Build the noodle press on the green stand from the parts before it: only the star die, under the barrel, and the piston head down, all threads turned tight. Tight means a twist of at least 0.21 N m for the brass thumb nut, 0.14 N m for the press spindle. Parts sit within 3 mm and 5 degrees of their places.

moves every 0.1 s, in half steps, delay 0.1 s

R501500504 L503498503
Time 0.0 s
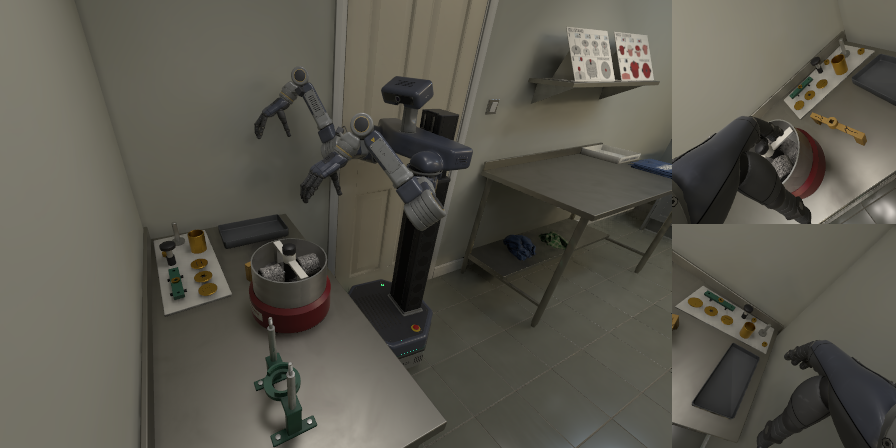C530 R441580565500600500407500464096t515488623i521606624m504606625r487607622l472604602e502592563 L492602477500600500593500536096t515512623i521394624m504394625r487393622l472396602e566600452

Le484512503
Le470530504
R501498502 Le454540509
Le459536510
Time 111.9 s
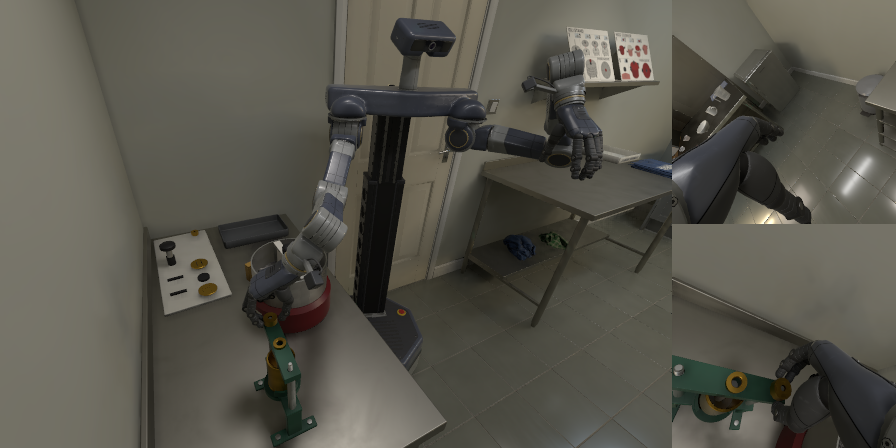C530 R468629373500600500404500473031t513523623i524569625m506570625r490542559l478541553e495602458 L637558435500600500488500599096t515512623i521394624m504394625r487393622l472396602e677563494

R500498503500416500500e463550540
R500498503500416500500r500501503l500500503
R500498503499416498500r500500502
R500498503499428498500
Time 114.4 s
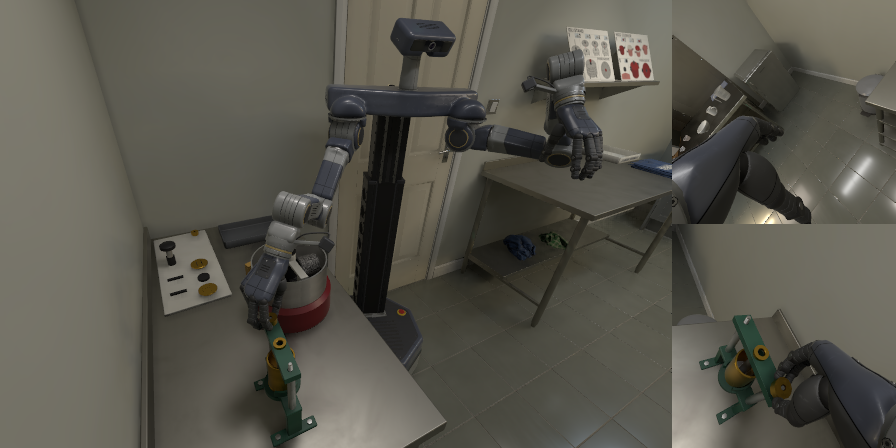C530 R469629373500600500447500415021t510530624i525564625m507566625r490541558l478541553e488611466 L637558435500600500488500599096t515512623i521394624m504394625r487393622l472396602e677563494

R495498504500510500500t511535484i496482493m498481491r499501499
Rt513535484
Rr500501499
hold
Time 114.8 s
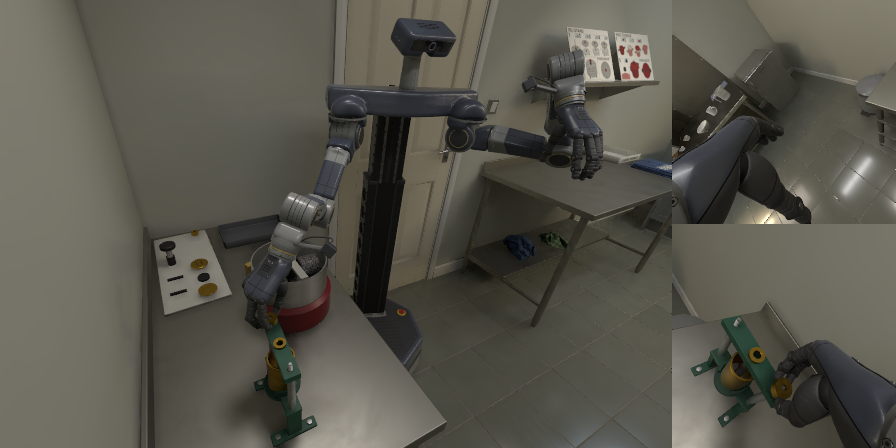C530 R469629373500600500441500419019t509530623i525563625m505566625r490542556l478542551e489611466 L637558435500600500488500599096t515512623i521394624m504394625r487393622l472396602e677563494

hold
R494498505500510500500t514535484r500501499
R494498505500516500500
R495498504501512502500
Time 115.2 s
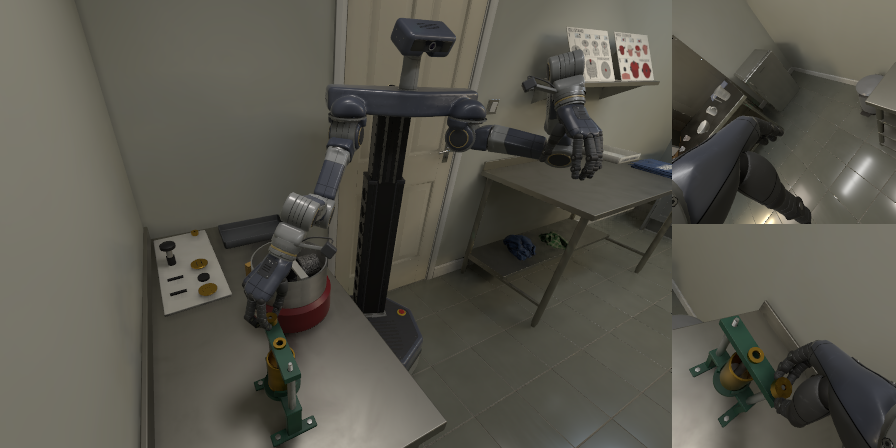C530 R469629373500600500437500423019t509531623i525564625m504565624r490543556l478542551e489611466 L637558435500600500488500599096t515512623i521394624m504394625r487393622l472396602e677563494

Rt515534484i495481493
R494498505500502500500
hold
Rt516534484i495480492
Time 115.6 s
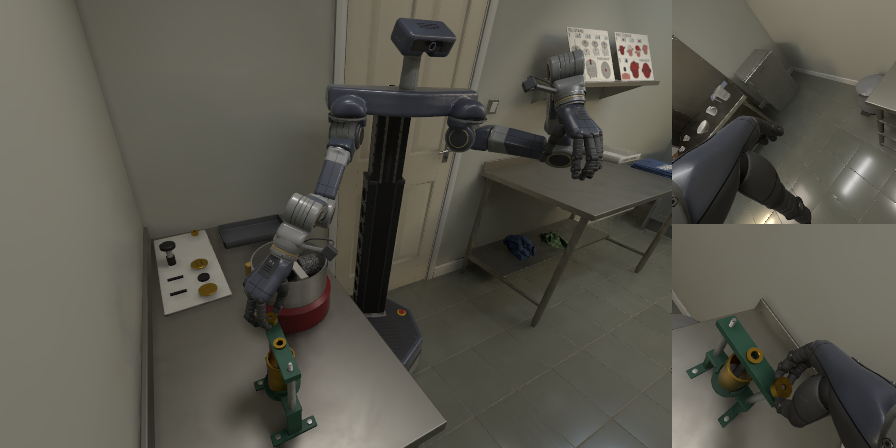C530 R469629373500600500436500423019t509531623i525564625m504565624r490543556l478542551e490611465 L637558435500600500488500599096t515512623i521394624m504394625r487393622l472396602e677563494

hold
R495498504500504500500
R495498504500510500500t517535484
R494498505500516500500
Ri496478491m501486493
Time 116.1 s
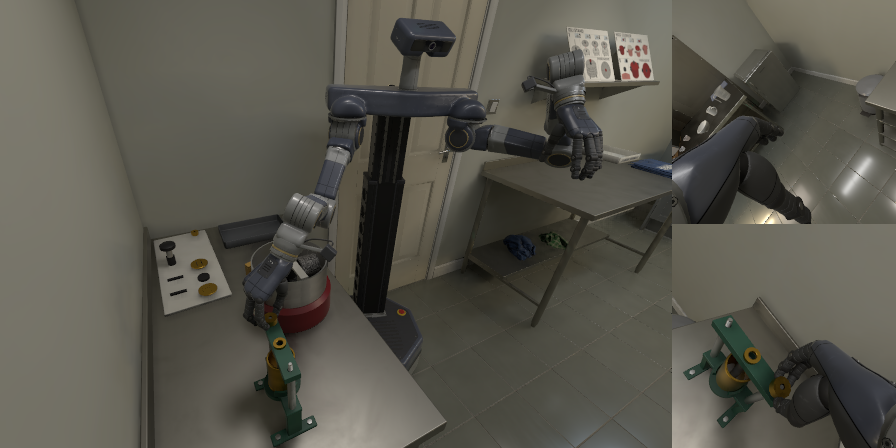C530 R467629374500600500431500428018t513530624i524566626m504560623r490543556l478542551e490610465 L637558435500600500488500599096t515512623i521394624m504394625r487393622l472396602e677563494

R503498500500504500500m501491496
Rt513535484i495476491
Rt512534484m501493497
hold
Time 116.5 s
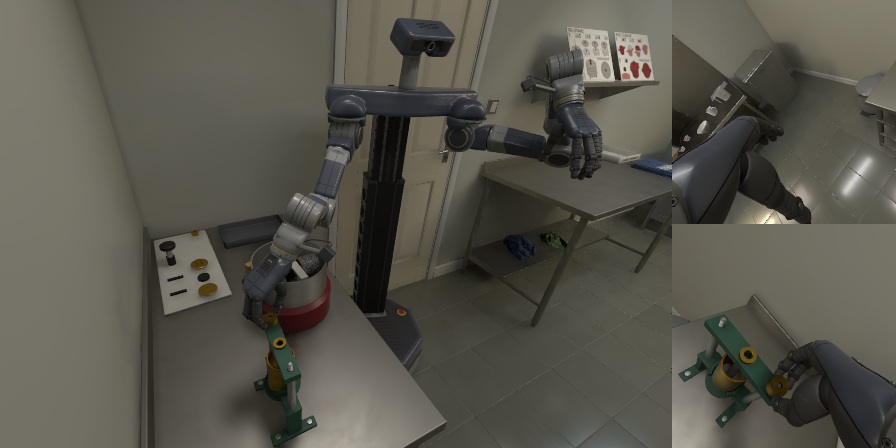C530 R467629374500600500430500429017t515530624i523567626m505558622r490543556l478542551e490610465 L637558435500600500488500599096t515512623i521394624m504394625r487393622l472396602e677563494

Rt512533485i498477491m501495498
hold
R506498495499506498500
R508498494499512498500t509533485i497476491m500497499
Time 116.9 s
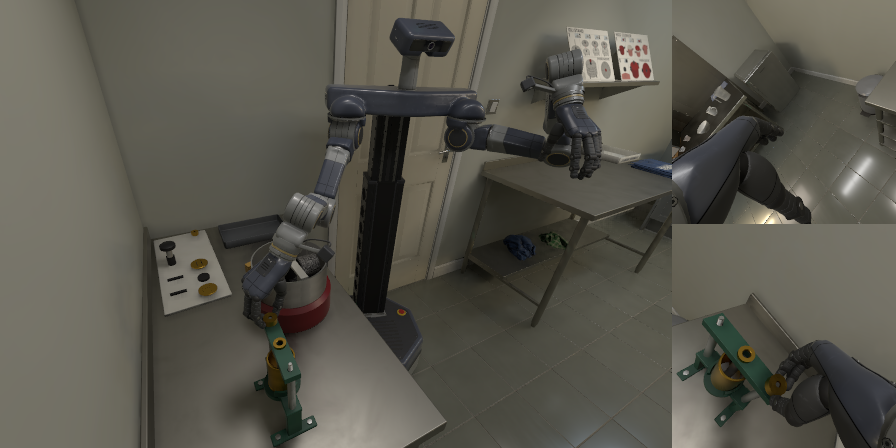C530 R467629375500600500428500431016t517531624i524566626m506556622r490543556l478542551e490610465 L636558436500600500488500599096t515512623i521394624m504394625r487393622l472396602e677563494

R508498494500510500500
Rt509532486m500499500
hold
Rt509530487i496477491m500499500
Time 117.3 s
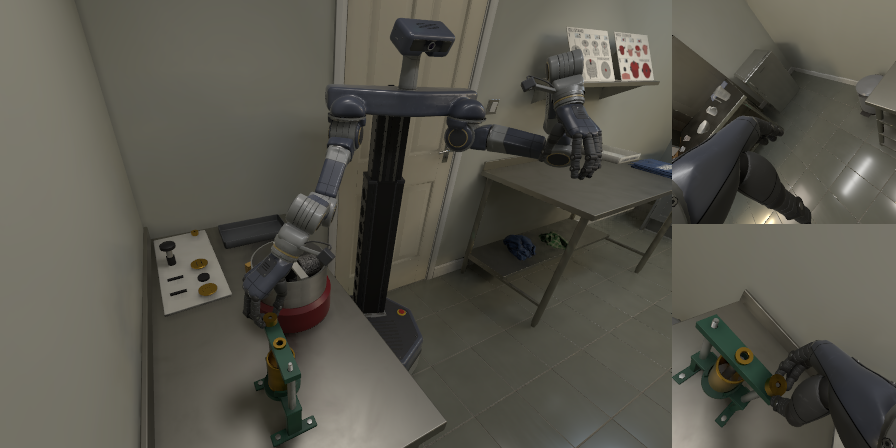C530 R467629375499600501425500434016t515531624i523566626m506557622r490543556l478542551e491609464 L637558436500600500488500599096t515512623i521394624m504394625r487393622l472396602e677563494

hold
Ri497478491m500499500
Rt508523492i499483495m500499500
Rt503508498i500494499m500499500
Rt500499500i500501500m500501500
Rt500498500i499502500m500502500
R507498497t501498500i499503500m500504500
Rt501497500i500504500m500505501
Rt502495500m501510502r500498504l501498502
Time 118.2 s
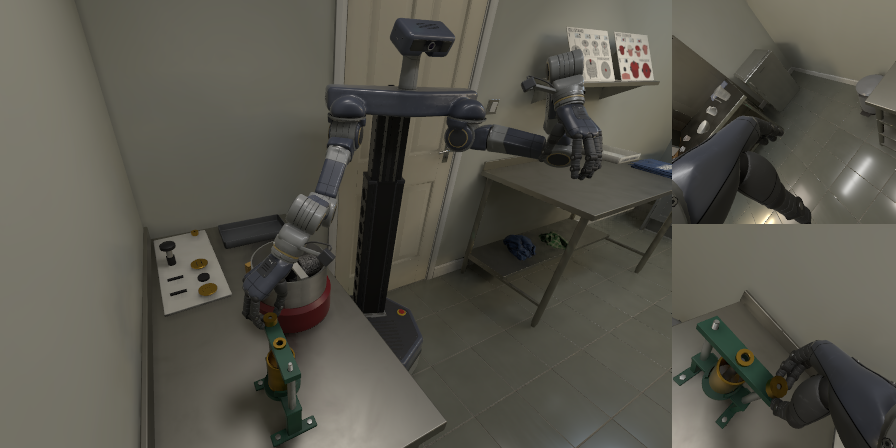C530 R467629374500600501424500434023t514526624i522569626m506560623r490543556l478542551e491609464 L637558435500600500488500599096t515512623i521394624m504394625r487393622l472396602e677563494

Ri501501500m501511502r500499503l500499503
Rt501498500i501499500m501510502r500498507l500498506
Rm500503501r500499504l500500504
R500498503499498498500t500501500m500499500l500500502
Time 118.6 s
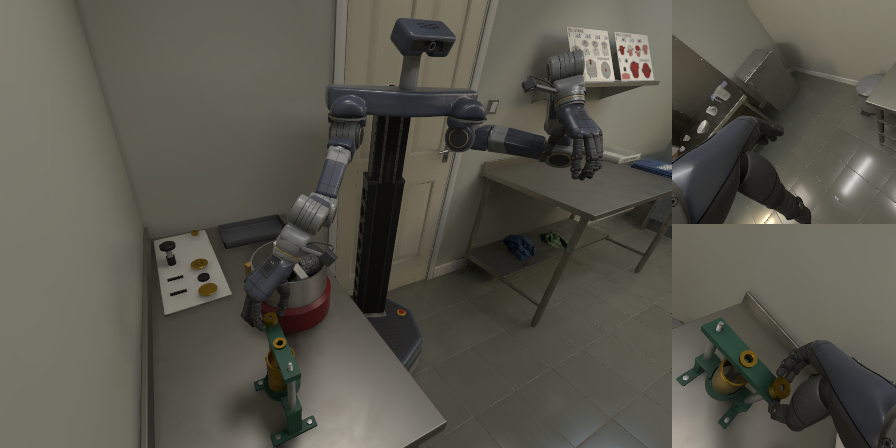C530 R468629373500600500425500434034t515522624i523571626m507573625r490541561l478540556e491609464 L637558435500600500488500599096t515512623i521394624m504394625r487393622l472396602e677563494

R501498502499492498500r500500502l501500502
R501500502500486500500l500500502
R500500500500488500500r500500502
Rr500500502l500500501
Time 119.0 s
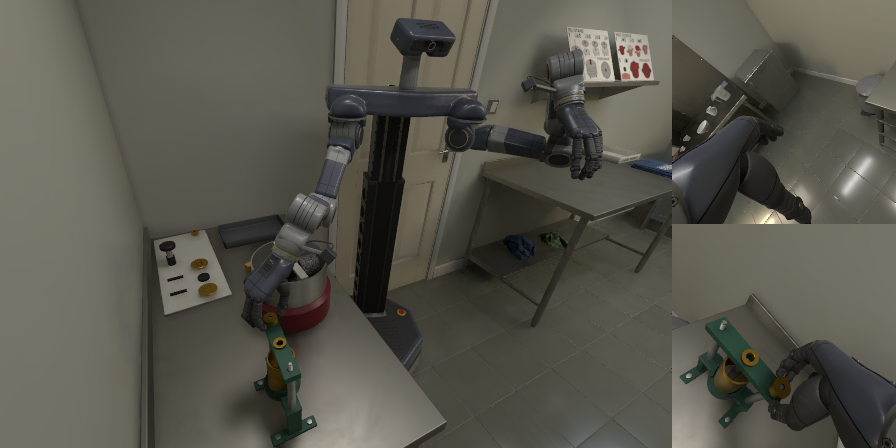C530 R468629373500600500430500429032t515523624i523570626m507571625r490540564l478540558e490610464 L637558435500600500488500599096t515512623i521394624m504394625r487393622l472396602e677563494

R500498503r500500502
hold
Rt500503500i500494499m500496500l501499501
Rt500511500m500489500
R500498500i500494500
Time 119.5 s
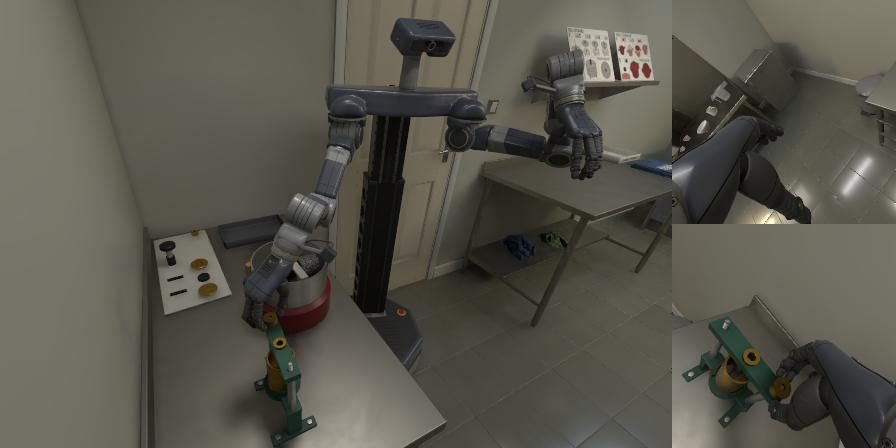C530 R468629373500600500430500428028t515525624i524567625m507568625r490540566l479539560e490610464 L637558435500600500488500599096t515512623i521394624m504394625r487393622l472396602e677563494

Rt500499500i500499500m499500500
Rt501513496i499493498m499495497r500500499l500500498
Rt503527489i498487495m499489493r500500497l500500497
R501498502500504500500t504536484i498482494m500484492l501500497
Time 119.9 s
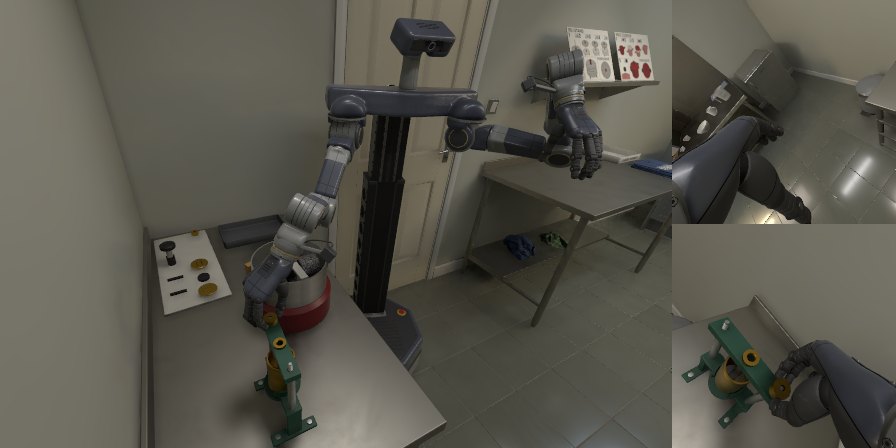C530 R468629373500600500430500428023t515528624i524565625m506565625r490540565l479539559e490609464 L637558435500600500488500599096t515512623i521394624m504394625r487393622l472396602e677563494

R500496503498522501500t503528489i498487496m500488495r500500497l501501497
R500496503498540501500t502525491i498488496m500489496r500500497
R500496503500544500500t503523491r500500497l500500498
R498498504500540500500t506526490i497487496m499487495r500500497l500500498
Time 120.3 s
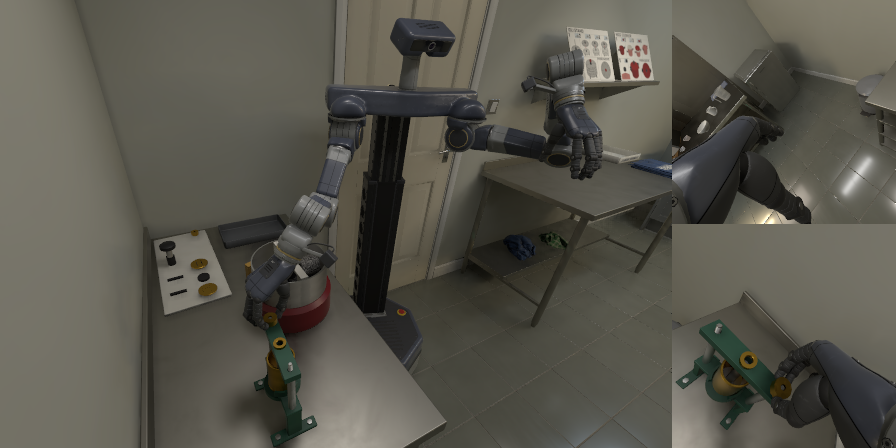C530 R469629373500600500417500444021t512529624i524565625m506566625r490540561l479540555e493606461 L637558435500600500488500599096t515512623i521394624m504394625r487393622l472396602e677563494

R497498505500524500500t509530488i497486495m499484493r500500497l500500498
Rt511533486i497484495m499482492l500501498
Rt512533486r500501498l500501498
R497496505501502502500t513533485i497485494
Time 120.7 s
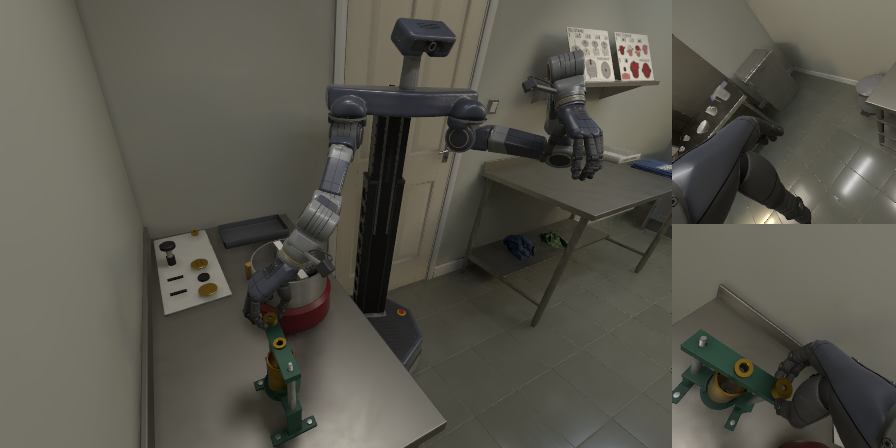C530 R469629373500600499410500456020t509530623i524563625m507566625r490540558l479540553e494605460 L637559435500600500488500599096t515512623i521394624m504394625r487393622l472396602e677563494

Ri497485494r499501498l500501499
hold
R497496505500502500500
R497496505499508498500t514533485i496484494r500502499l500501499
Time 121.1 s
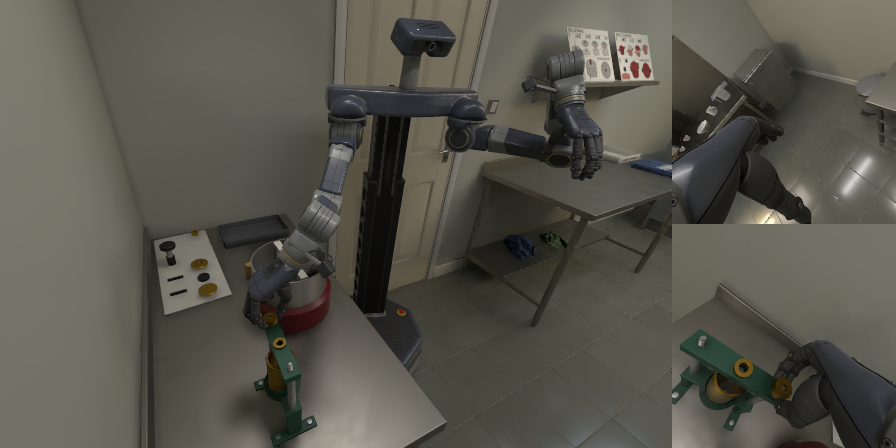C530 R469629373499600500410499456020t510530623i525563625m507566625r490541557l478541551e494604460 L637558435500600500488500599096t515512623i521394624m504394625r487393622l472396602e677563494

R497496505500514500500
R497496505500512500500
Rt516533485
hold
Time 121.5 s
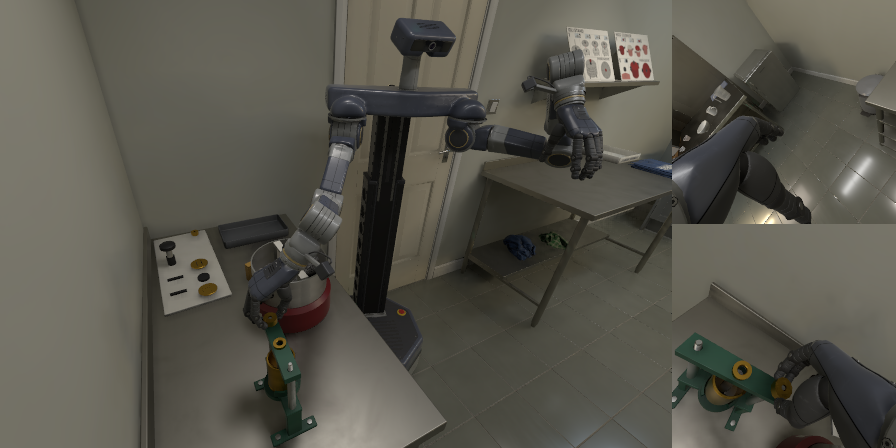C530 R469629373500600499407499462020t510530623i525563625m507566625r490543556l478542551e495603459 L637558435500600500488500599096t515512623i521394624m504394625r487393622l472396602e677563494

hold
Rt509518494i498492497m499490496
Rt499500500i500499500m500499500
R495494507t499499500i500501500m500501500
R497492505502502499500t500498500i500503500m500503500
R499486506t500498500i500503500m500504500
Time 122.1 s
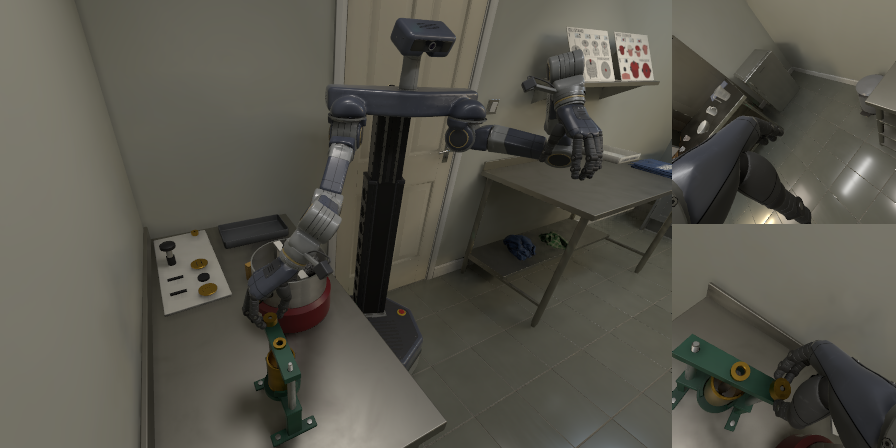C530 R468628373500600500407500463025t510527624i525566625m507568625r490543556l478542551e495603459 L637558435500600500488500599096t515512623i521394624m504394625r487393622l472396602e677563494

R498478504t500501500i499500500m500501500
R494462505500502500500t502493500i499507500m500506500r500499502l500499501
R488448510500506500500t504493500i499506500m500504500r500498506l501497503
R466442522500508500500r500499505l501498506
